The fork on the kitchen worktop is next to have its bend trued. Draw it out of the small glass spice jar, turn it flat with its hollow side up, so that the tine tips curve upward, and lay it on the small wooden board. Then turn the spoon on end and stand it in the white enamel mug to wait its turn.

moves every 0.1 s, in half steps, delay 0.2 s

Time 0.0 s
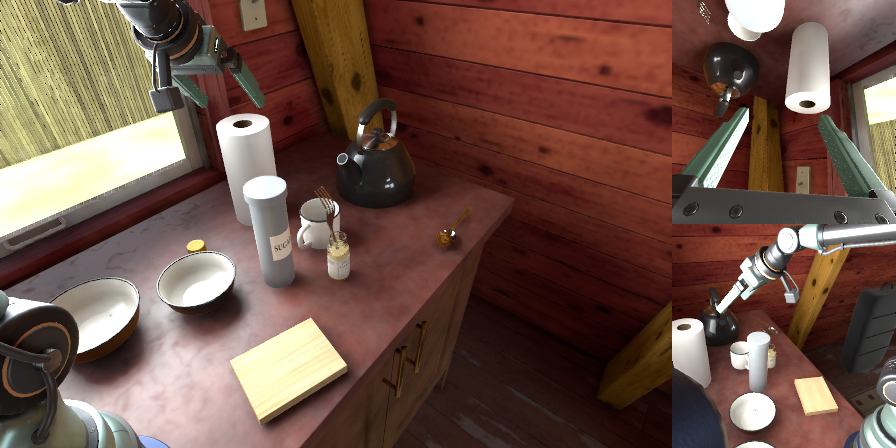C538 R460553394514574566401504516080

hold
R504502499499504504500
R513506496496512507500
R522508492495520513500
R528510491495526517500
R531512490492530521500
R531514490492532521500
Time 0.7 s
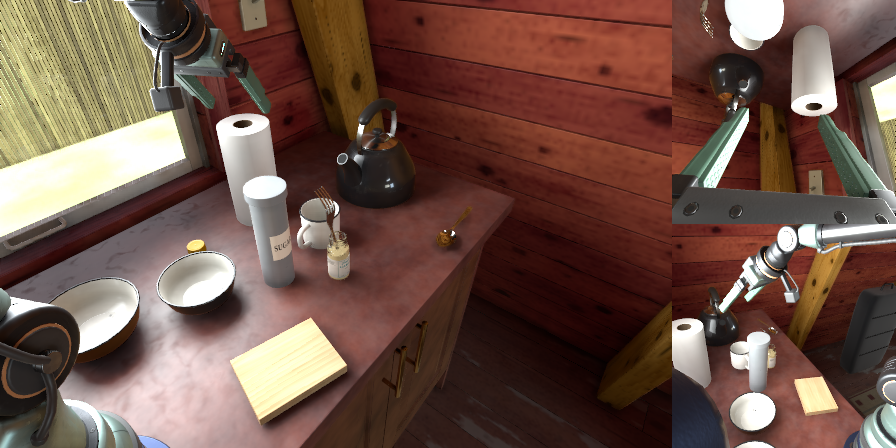C538 R464554393515577562404496529080

R531514490494532521500
R531514490492532521500
R529514489492532519500
R529514489492532519500
R526514491494534519500
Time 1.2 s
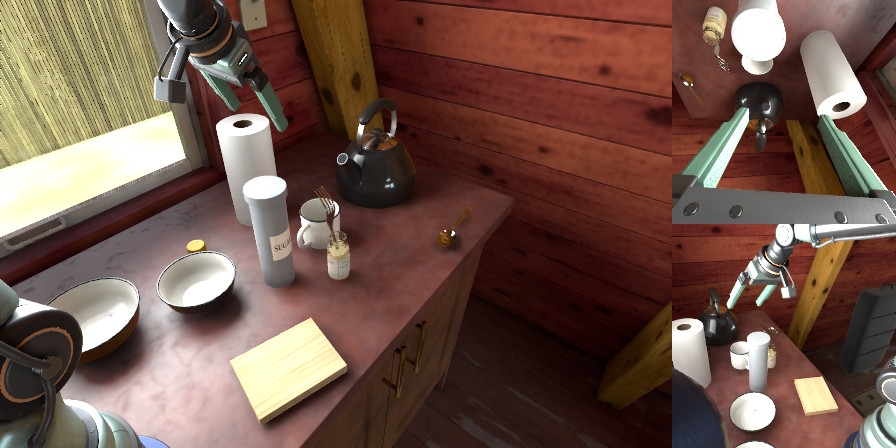C538 R470558391516584552417483553080

R526514491494534519490
R524514491492534519500
R526514491493534517500
R524514491493534517500
R524514491493534517500
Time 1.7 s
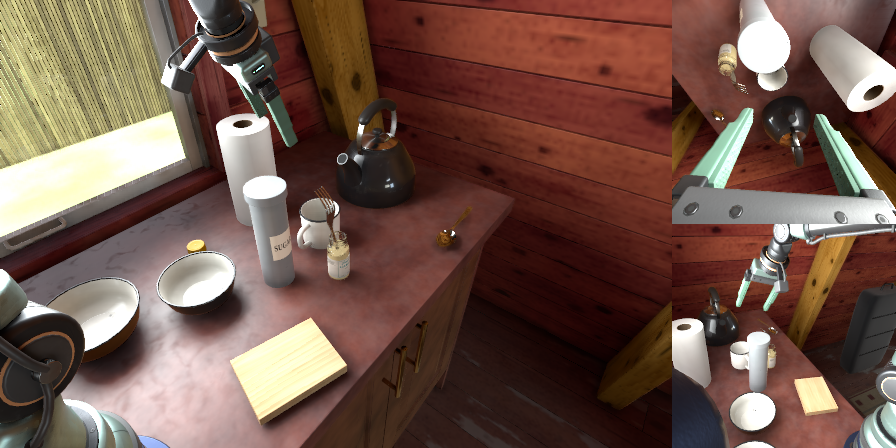C538 R477561388516590541441475577070

R524514491493534517500
R524516491493534515500
R522516490493534515500
R522516490493536515500
R522516492493536515500
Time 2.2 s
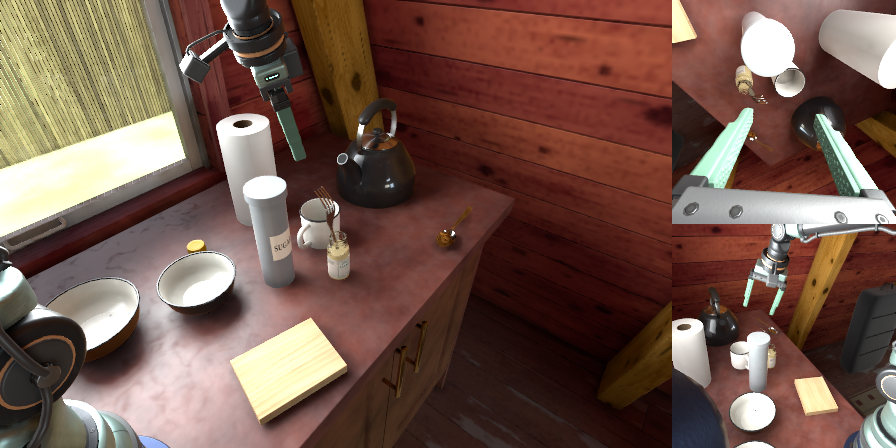C538 R483565386514594531471474592070

R522518492491536513500
R522518492491534513500
R522520490491536513500
R520522490492536511500
R520522492492536511500
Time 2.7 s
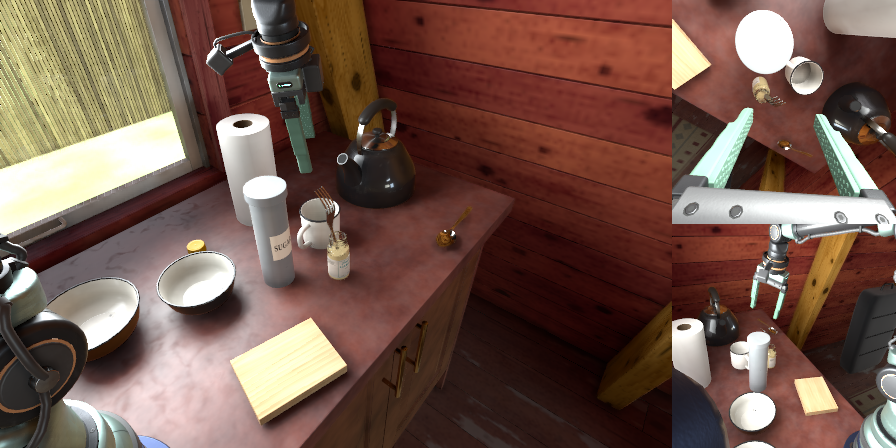C538 R488570384510598519505480598070

R520524492492536511500
R520528492490536510500
R518532493490536510500
R514534493490536510500
R511548496493528507500
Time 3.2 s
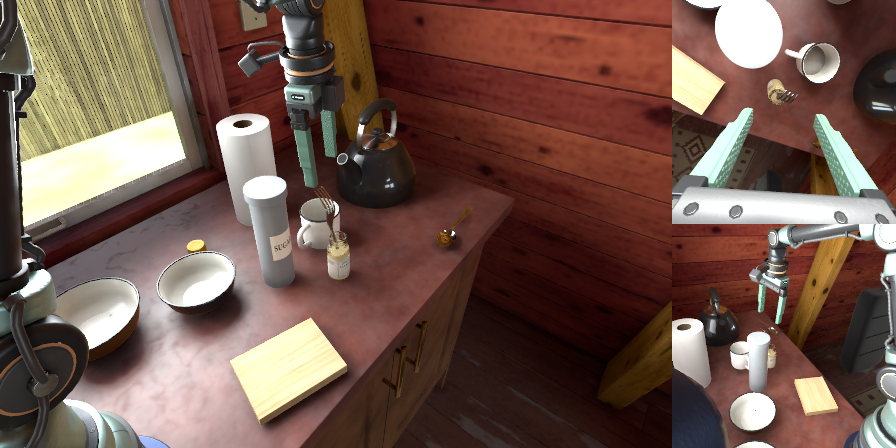C538 R493576382505600508539490592070

R506568499495516503500
R504572501
R502562500
R502538500
R500518500
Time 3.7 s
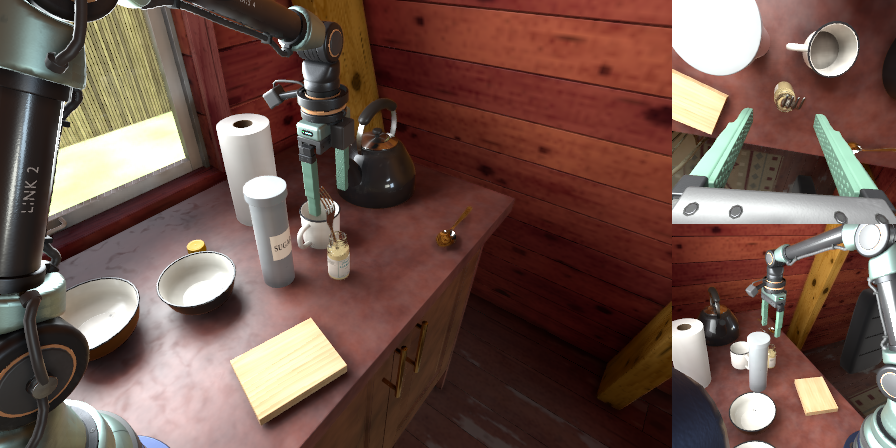C538 R496591381502600503554497584070

hold
hold
R500498502500500500468
R501504506500506500500
R502512509500512500500
R502518509500512500500
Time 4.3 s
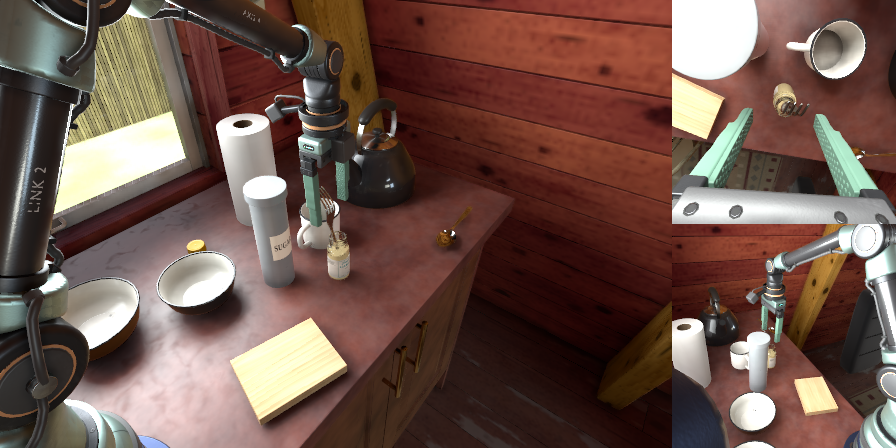C538 R496595381502600503554497584070

R501518506500508500500
R499514504
R500510502
R500506502
hold
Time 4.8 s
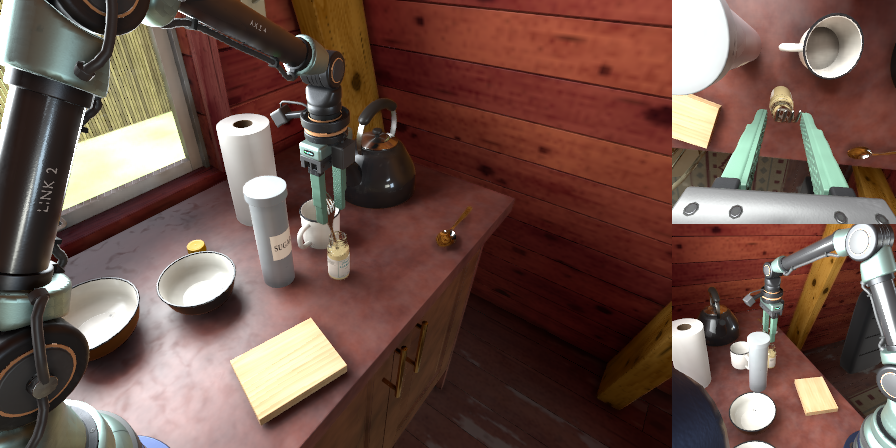C538 R496598383502600503560497580038

R500500500
R500500500500500500462
hold
hold
hold
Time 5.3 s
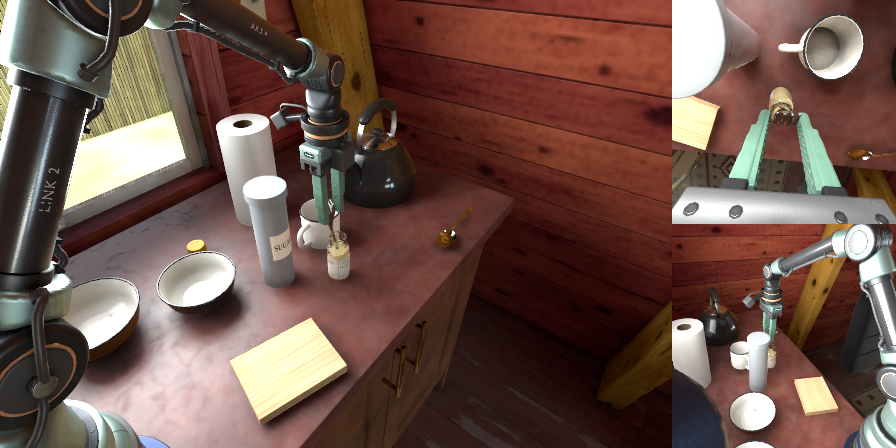C538 R496599383502600503560497580023

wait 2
R498482502
R495460503
R493438505500498500500
R493426507
R491410506500496500500
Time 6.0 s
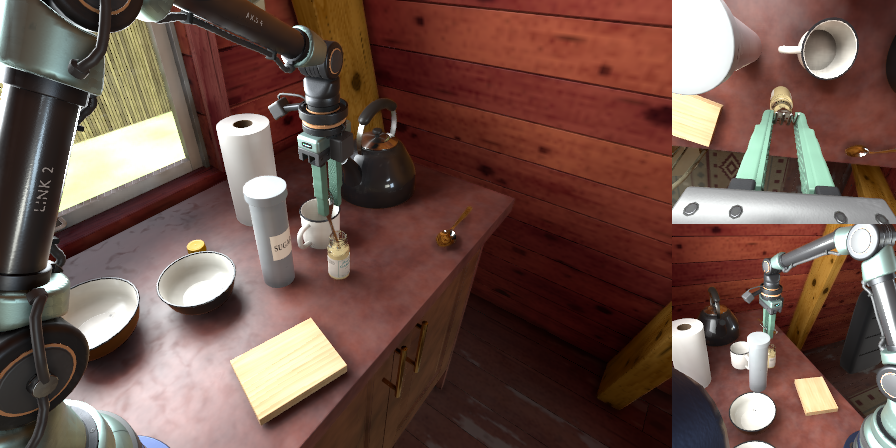C538 R495594384502600503560497580023

R489404504500494500500
R487422485496484501500
R483450464491472504500
R481478449491466506500
R481494443491464506500
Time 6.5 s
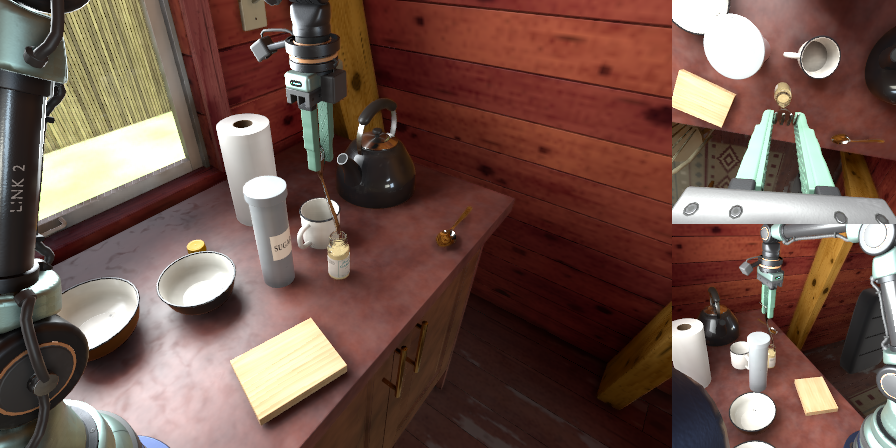C538 R492573382501600501553499585023

R481502443490462508500
R480504445490462508500
R482508447490462510500
R482510447490462510500
R481510449492462511500
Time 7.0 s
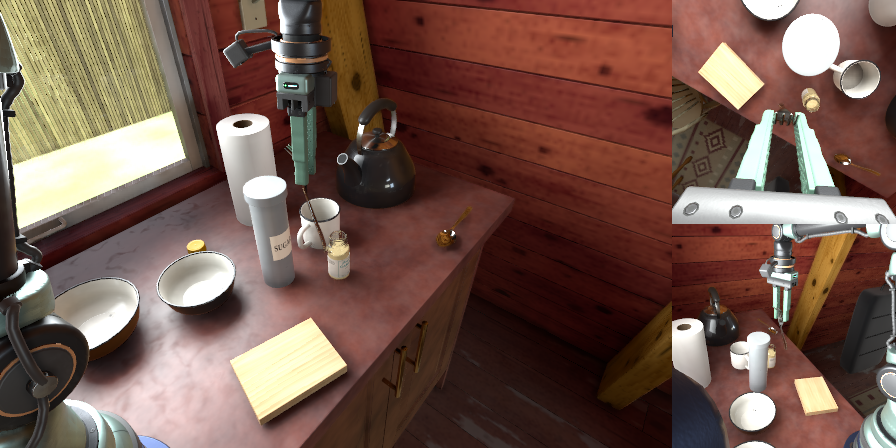C538 R487572368496600492522508597023

R483508452492464511500
R483510452491464513500
R483512454493464513500
R483514454493464515500
R483512454495464515500
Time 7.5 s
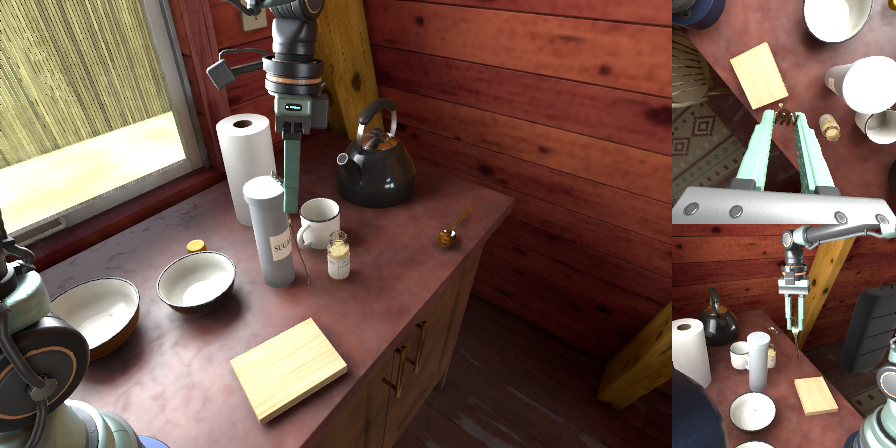C538 R483575355489598483487516598023

R481514451495464515500
R481516451497464518500
R481518451497464518500
R481518451497466518500
R480522449498466520500
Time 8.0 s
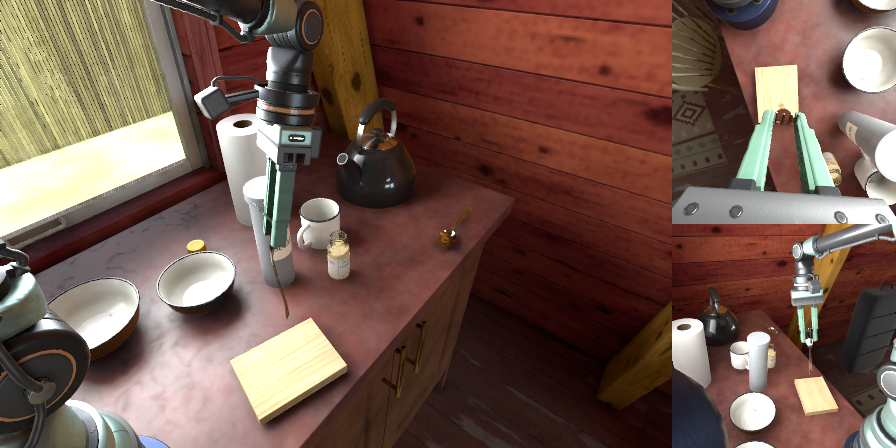C538 R478579342482595474454515587023

R480524449498466520500
R480528449500468520500
R481534451500472520500
R483540460499480516500
R487540473500490510500
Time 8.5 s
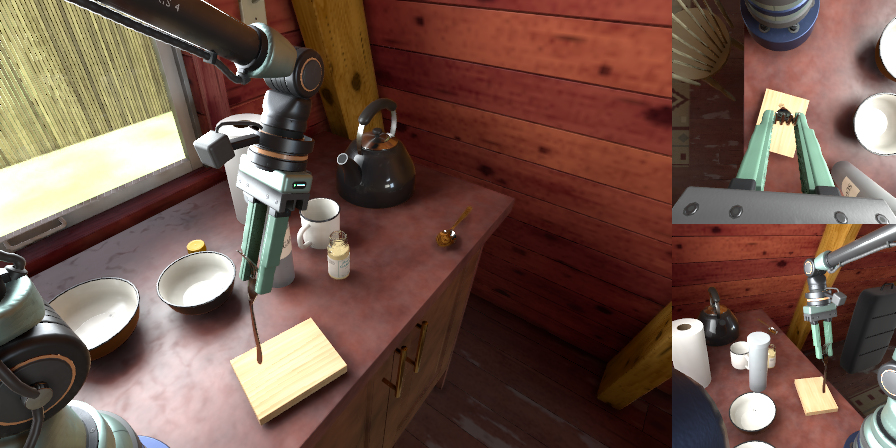C538 R473585329474591467428505569023

R493526486499496504500
hold
hold
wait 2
R508514510500500500505
R518528522502500498500
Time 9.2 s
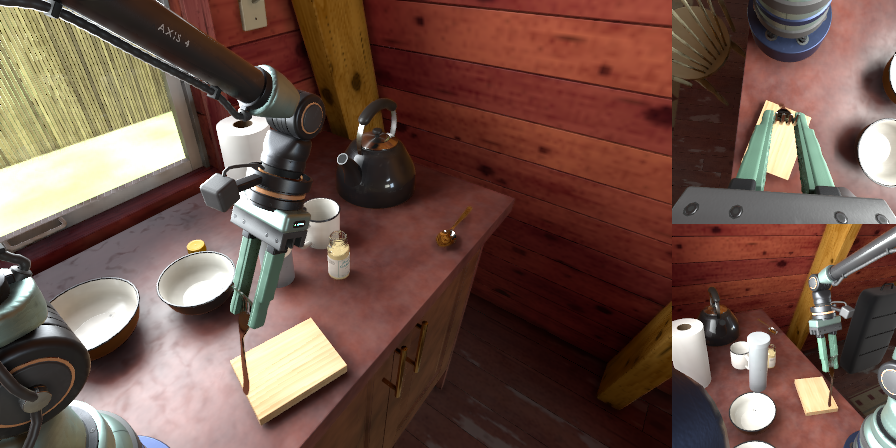C538 R471592324471589465423500564023

R530530534507500495500
R542524547512500490500
R546528554517500487500
R548536558520500483500
R546544556520500483505
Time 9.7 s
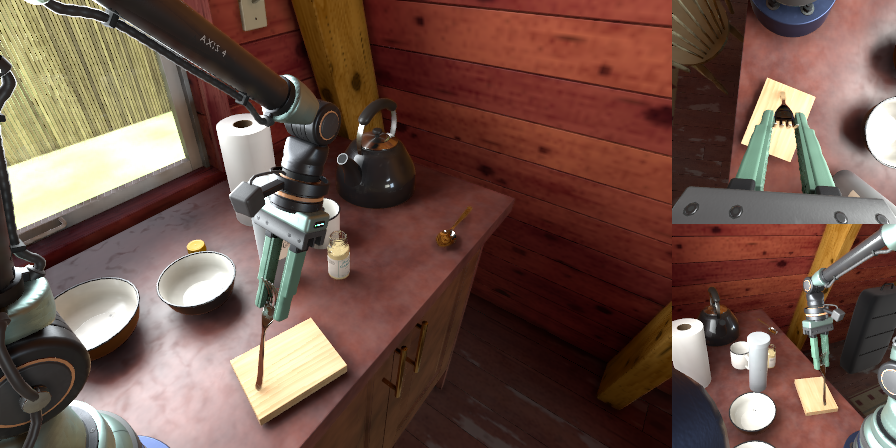C538 R478598332475592470423500564023

R541552549520500483500
R533564537522500482500
R522570525522502480500
R513568507520506483500
R507560495517508485500
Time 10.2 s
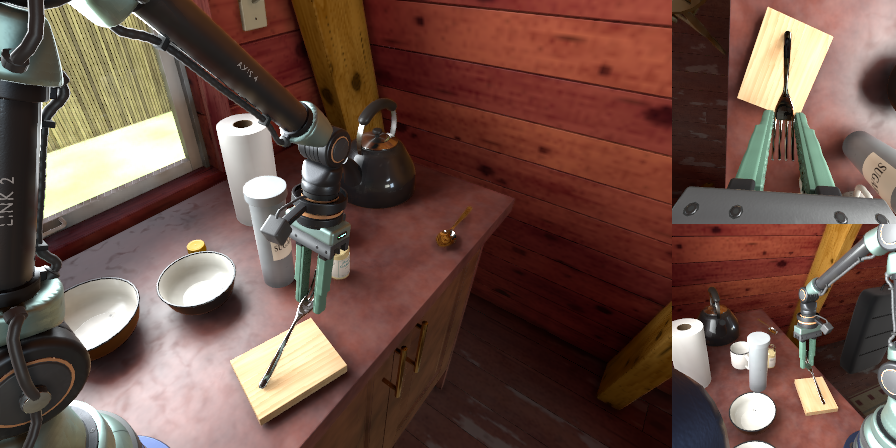C538 R489612344489599487423500564023

R501548486513508488500
R495536485510506492500
R495526485505506495500
R494518489503504496515
R497510493
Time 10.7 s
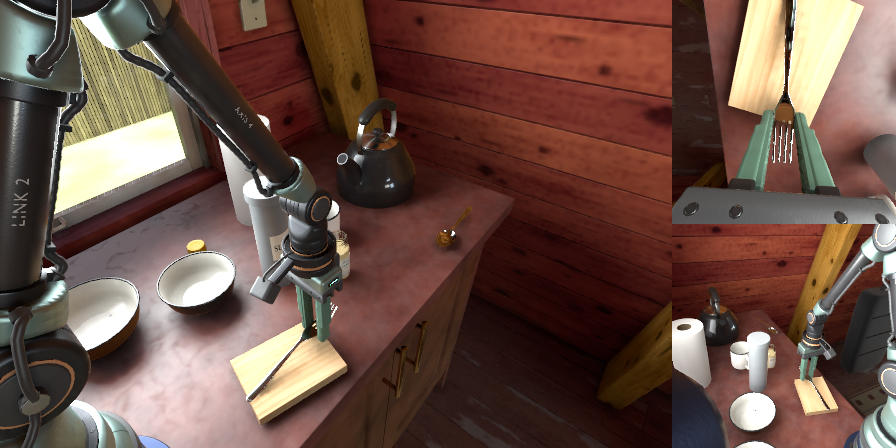C538 R489625342499600499427500569023

R498504498500500500500
hold
hold
hold
R500472500
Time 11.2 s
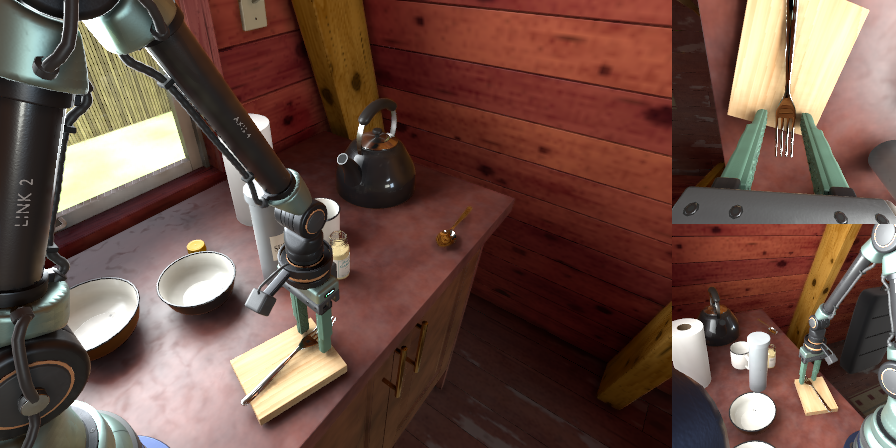C538 R489627341500600500428500570038

R502446500500502500500
R507438507502514498500
R514448513505528497500
R524458523507534495500
R531470531509536496500
R534476535509538496500
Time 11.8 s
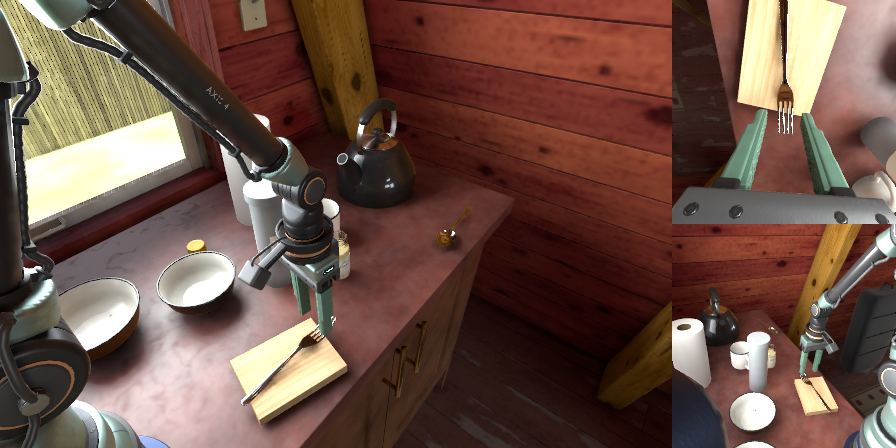C538 R490616342502600502436500577038

R534482533509538496500
R536486534511538496500
R536490534511538496500
R534492533511538498500
R534494533511538498500
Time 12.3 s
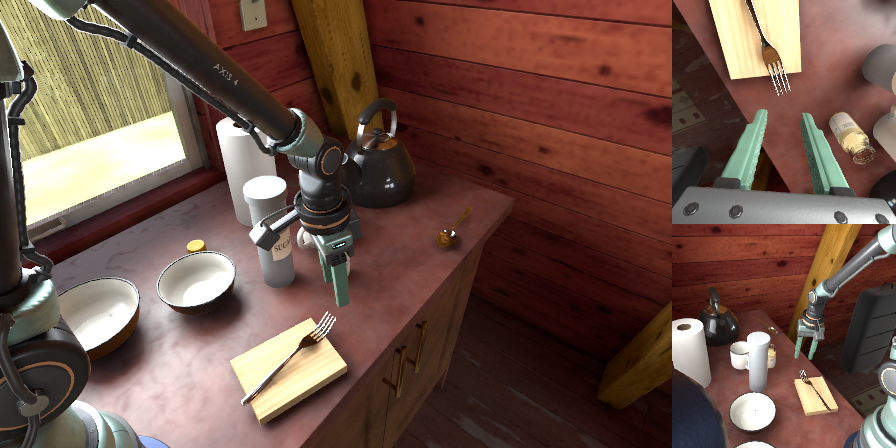C538 R499610351507599508465495593038

R532494533511536498500
R532494533513536498500
R532496533513536498500
R532498533512538500500
R532498533512538500500
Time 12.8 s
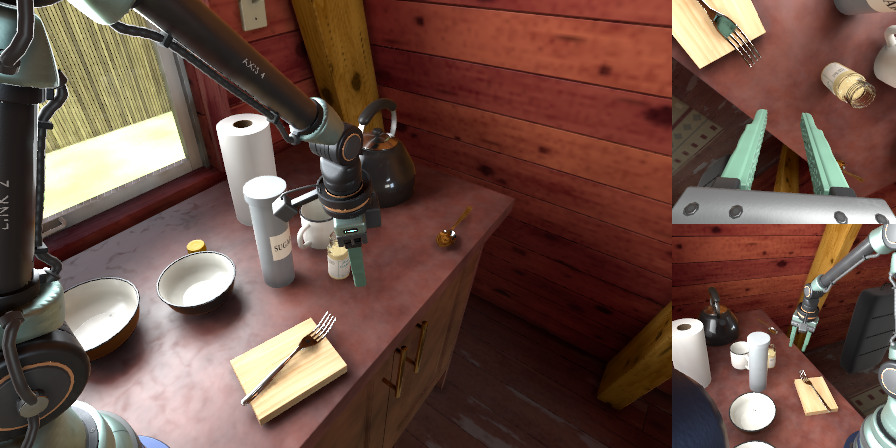C538 R508608359513598514498486599038

R533498531514536501488
R533498531514536501500
R531500531514536501500
R531500531514536501500
R531500531516536503500
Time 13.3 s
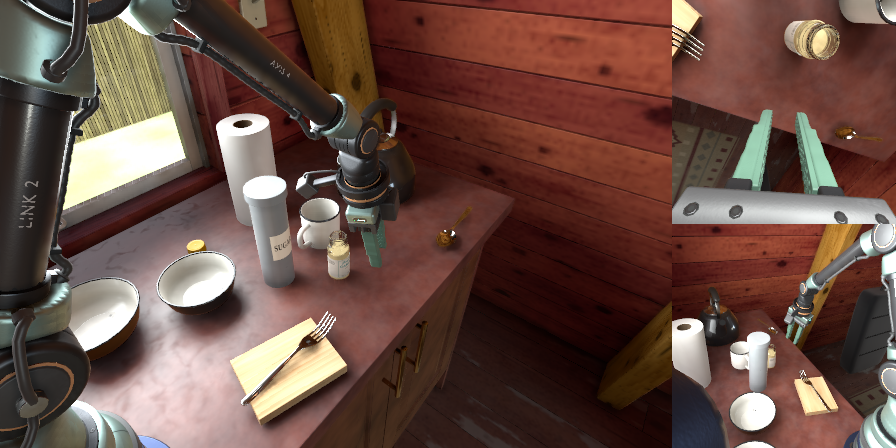C538 R516608368518596520531475592026

R531502531516536503500
R533502531516536503500
R533502531516536503500
R531502531516536503500
R531502531518536503500
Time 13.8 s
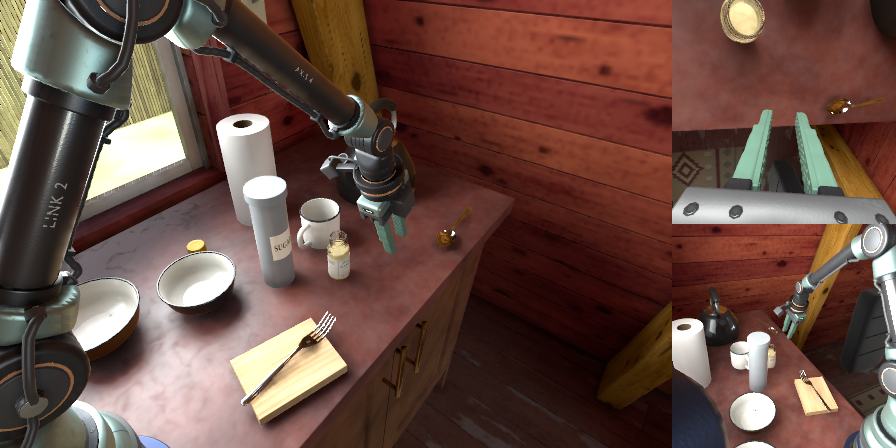C538 R525608377524594526562465570026

R531504531517534505500
R531504531517534505500
R533504531517534505500
R533504531517534505500
R533506531519534508500
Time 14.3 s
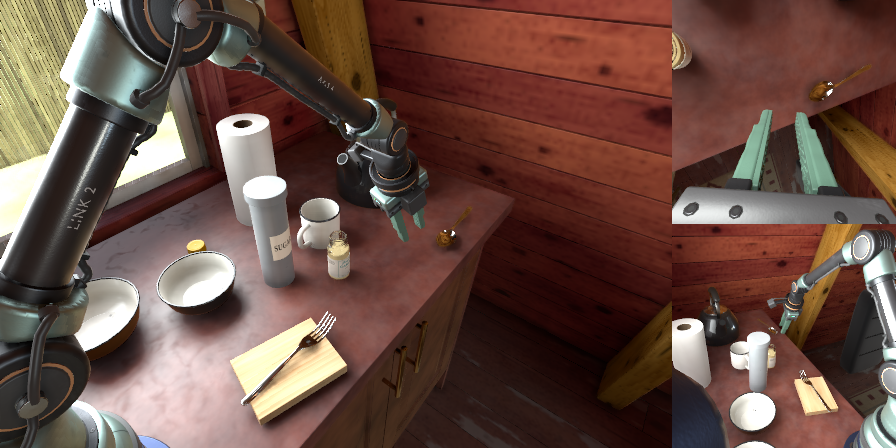C538 R532609384529591530580460545026

R532508533519534508500
R532508533519534508500
R532508533519534508500
R534510533519534508500
R535512531519532508500
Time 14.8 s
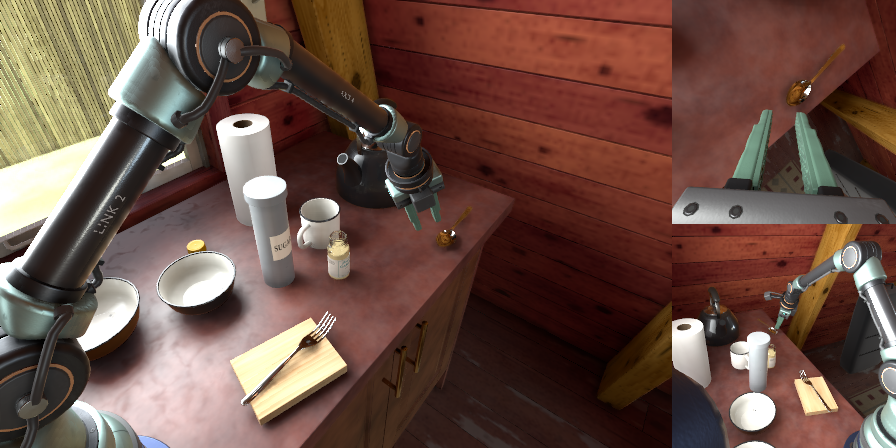C538 R541611392533588535591461511026

R535512531521532508500
R534514533521532508500
R534516535520532510500
R536520536520532510500
R536524534520532510500
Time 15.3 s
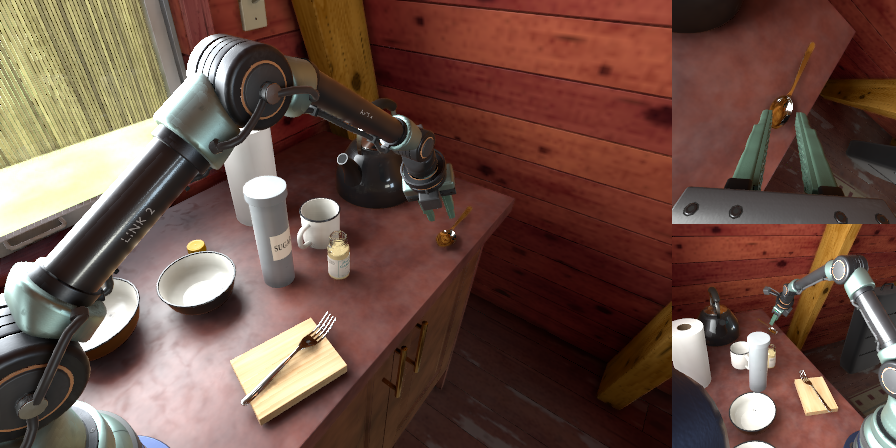C538 R550614401537584539592470477026

R533528531520528510500
R527530528517524507500
R520536522511514504500
R515538515
R509524508
